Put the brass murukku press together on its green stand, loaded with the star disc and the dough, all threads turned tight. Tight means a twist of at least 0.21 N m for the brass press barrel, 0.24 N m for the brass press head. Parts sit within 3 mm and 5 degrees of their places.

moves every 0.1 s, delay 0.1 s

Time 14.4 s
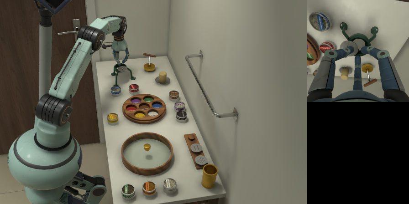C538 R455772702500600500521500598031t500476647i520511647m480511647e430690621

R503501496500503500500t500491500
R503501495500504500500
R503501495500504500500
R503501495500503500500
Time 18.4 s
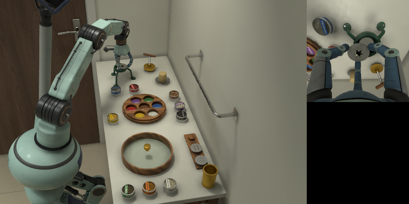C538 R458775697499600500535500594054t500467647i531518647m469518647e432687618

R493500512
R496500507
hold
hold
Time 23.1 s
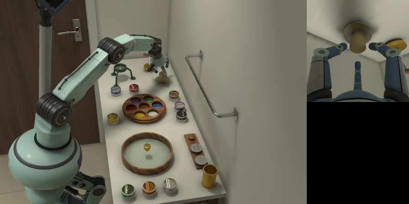C538 R519787699525591532461479590059t500463647i533519646m467519646e453702613

R500518500t500503500
R500512500t500506498i493496498m507496498
R499507500t500499500i499499500m501499500
Rt500498500
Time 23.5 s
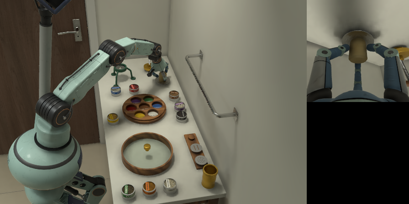C538 R519794699525591532461479590048t500469646i527516646m472516646e454705614

R500500500m499501501
Rt500505500i497498500m503498500
Rt500505500i496498500m504498500
Rt500505500
Rt500501500i499499500m501499500
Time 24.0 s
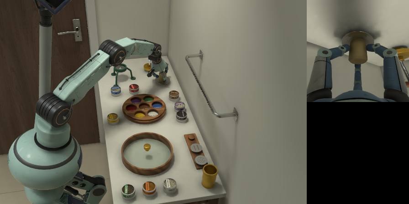C538 R519794699525591532461479590046t500470647i527515647m472516647e454706614

Rt500504498i495497498m506497498
Rt500505498i493496498m507496498
Rt500506498i492496498m508496498
Rm507496498
Ri493496498
hold
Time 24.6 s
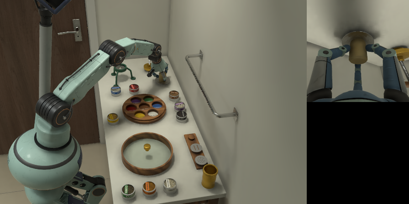C538 R519794699525591532461479590043t500471646i526515646m474515646e454706614

hold
R500492500
R499482500
R497470500
R493462500499499500500
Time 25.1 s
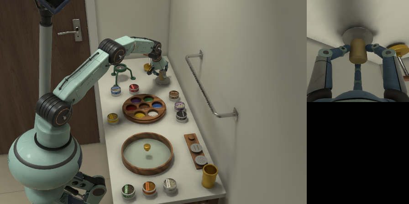C538 R518789699525591532461479590043t500471646i525514646m474515646e454704613

R481461501499498500500
R469464501500496500500
R460471501500495500500
R455479502500494500500
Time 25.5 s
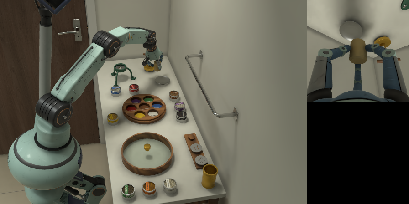C538 R509773700524591533457480588043t500471646i525514646m474515646e449692610

R451485503500493500500
R451489502500493501500
R451491502500493501500
R449493502499493501500
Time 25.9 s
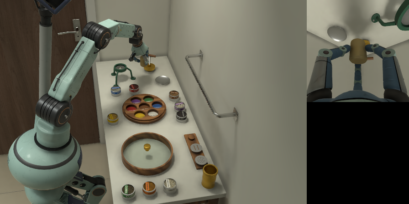C538 R487767701521591535449479583042t500471646i525514646m474515646e439679606

R450494502499493500500
R450494502500492500500
R454497502500492501500
R460501502500493501500
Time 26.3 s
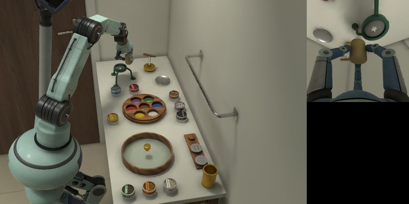C538 R465764701517591537440480577042t500471646i525514646m474515646e431671603

R472507502m505496499
R485509501500498500500
R495506500
R499502500500499501500
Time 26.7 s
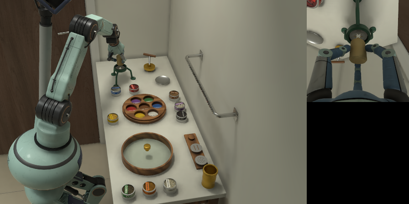C538 R455767702515591538435480574042t500471646i525514646m474514646e427669603

R500500499
hold
R500501500
R500505500
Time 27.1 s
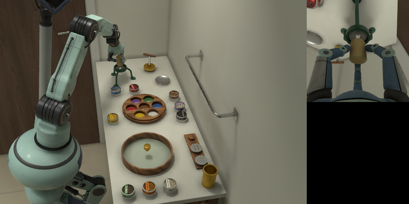C538 R455767702514591538435479573042t500471646i525514646m474514647e427669603

R500509500
R500511500
R500510500
R500509500
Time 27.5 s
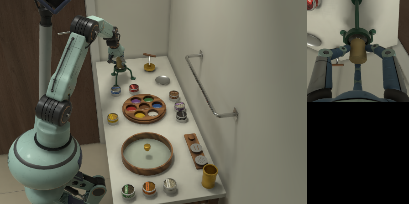C538 R455771702514591538435479573042t500471646i525514646m474514647e427671605

R500506500
R500503500
R500501500
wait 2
R500501500t500502500i497498499m503498499
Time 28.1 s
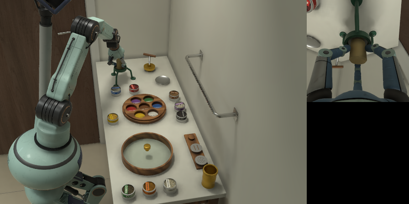C538 R455773702514591538435479573042t500471646i525514646m474514647e428672606

Rt500499500i500500501m501500500
R500501500500501500500t500498500i502501500m498501500
Rt500496500i504502500m496502500
Rt500492500i507504500m494504500
Ri507504500
Ri504503500
